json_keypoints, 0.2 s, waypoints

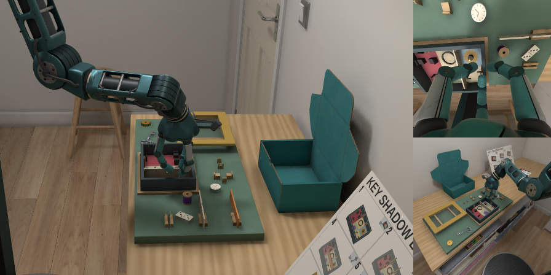R 475 15 96, 1 2 -100, -31 -95 -2, 21, tips 0 -19 153, 16 9 152, -16 9 152. Base. Camera 717 -1176 803, -13 88 -45, 98 17 5
{"arm": {"points": [473.4, 12.3, 215.7, 480.8, 34.1, 96.2, 468.3, -4.5, 95.3], "thumb": [0.0, -18.8, 152.6], "index": [16.0, 9.2, 152.0], "middle": [-16.1, 9.3, 152.0]}, "base": [0.0, 0.0, 0.000]}

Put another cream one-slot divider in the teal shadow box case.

{"arm": {"points": [499.5, -15.6, 215.6, 513.4, 1.5, 95.9, 488.1, -30.3, 95.4], "thumb": [0.0, -19.5, 152.5], "index": [16.0, 9.6, 152.1], "middle": [-16.3, 9.1, 151.9]}, "base": [-0.1, 0.0, 0.000]}
